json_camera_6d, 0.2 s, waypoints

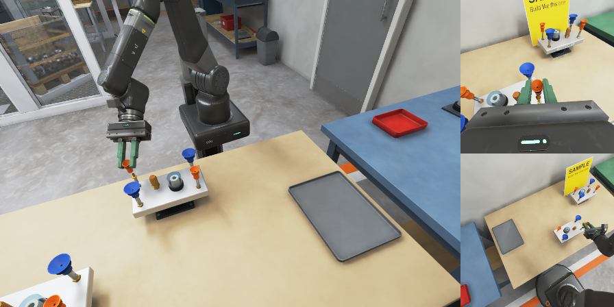R -287 29 668, 4 96 -29, -100 5 3, 22. Base. Camera 1479, -6 -75 -66
{"arm": {"position": [-0.287, 0.029, 0.668], "rotation": [-0.049, -0.285, -0.957, -0.998, 0.054, 0.035], "gripper": 0.022}, "base": [0.000, 0.000, 0.000]}

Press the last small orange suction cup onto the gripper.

{"arm": {"position": [-0.287, 0.030, 0.669], "rotation": [-0.049, -0.284, -0.957, -0.998, 0.054, 0.035], "gripper": 0.018}, "base": [0.000, 0.000, 0.000]}
